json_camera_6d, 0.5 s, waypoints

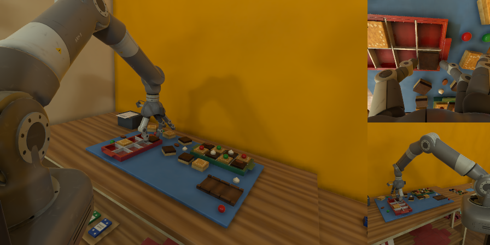R -152 62 968, -6 94 34, 59 -24 77, 55, tips 0 -40 176, 30 121 160, 0 38 178, -30 124 157. Base. Camera 437, 9 -94 -32
{"arm": {"position": [-0.152, 0.062, 0.968], "rotation": [-0.808, -0.248, 0.535, 0.586, -0.244, 0.773], "gripper": 0.055, "thumb": [0.000, -0.040, 0.176], "index": [0.030, 0.121, 0.160], "middle": [0.000, 0.038, 0.178], "ring": [-0.030, 0.124, 0.157]}, "base": [0.000, 0.000, 0.000]}

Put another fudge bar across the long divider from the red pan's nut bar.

{"arm": {"position": [-0.084, 0.036, 0.976], "rotation": [-0.729, -0.273, 0.627, 0.681, -0.206, 0.702], "gripper": 0.059, "thumb": [0.000, -0.043, 0.176], "index": [0.030, 0.125, 0.157], "middle": [0.000, 0.040, 0.178], "ring": [-0.030, 0.125, 0.156]}, "base": [0.000, 0.000, 0.000]}
